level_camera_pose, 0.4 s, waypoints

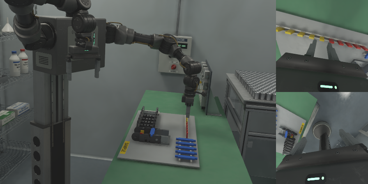R -204 278 1242, 1 100 0, -81 0 -58, 110. L 337 604 1803, -1 100 0, -13 0 -99, 36. Base. Camera 687, 2 26 97, 100 -6 0
R449570561501600500419500442110 L584651701499600500487500401036 B500500500

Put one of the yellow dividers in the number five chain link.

R449570560 L584654701500600500487500401036
